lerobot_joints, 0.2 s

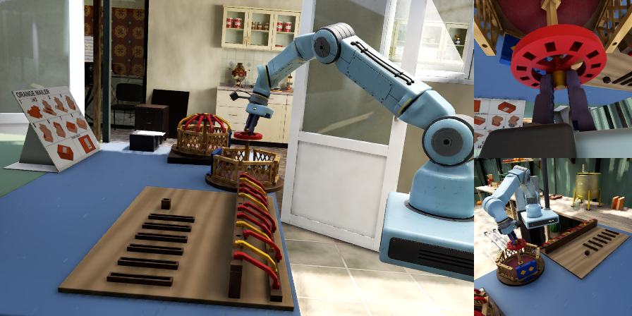R joints 18 53 -21 66 18 80 53, 666 -257 189, 19 28 -94, -82 57 0, 14. Torso joints 573. Base. Camera 188 1093 393, 35 -91 -21, -93 -37 7
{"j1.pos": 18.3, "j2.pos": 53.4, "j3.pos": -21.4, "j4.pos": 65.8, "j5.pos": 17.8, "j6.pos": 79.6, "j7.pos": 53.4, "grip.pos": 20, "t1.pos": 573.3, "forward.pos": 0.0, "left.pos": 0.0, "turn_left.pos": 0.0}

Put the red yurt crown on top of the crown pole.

{"j1.pos": 18.8, "j2.pos": 53.8, "j3.pos": -20.9, "j4.pos": 65.6, "j5.pos": 18.0, "j6.pos": 79.7, "j7.pos": 52.6, "grip.pos": 0, "t1.pos": 573.4, "forward.pos": -0.2, "left.pos": -0.1, "turn_left.pos": 0.0}
